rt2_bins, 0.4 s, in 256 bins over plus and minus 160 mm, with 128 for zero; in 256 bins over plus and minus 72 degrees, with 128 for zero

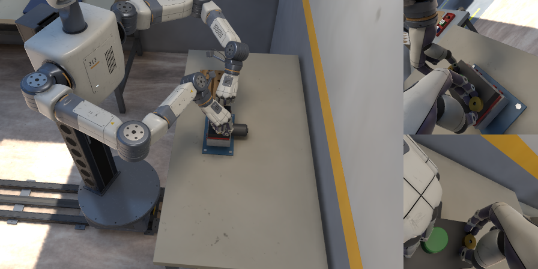R 545 99 105, 0 0 -100, 100 -6 0, 28, tips 16 26 124, 24 68 126, 6 69 125, -10 40 66, -21 39 60. L 499 217 105, 0 1 -100, -10 99 0, 17, tips 8 -31 123, 24 -66 126, 6 -60 125, -10 -43 56, -22 -41 51. Base. Camera 876 -722 1144, -28 57 -77, 89 45 0

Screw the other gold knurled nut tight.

0 128 128 128 128 128 189 182 128 128 128 128 128 128 128 128 128 128 128 128 128 128 128 127 130 128 128 128 189 175 132 131 129 128 126 127 128 122 128 128 130 133 128 130 131 128 128 128
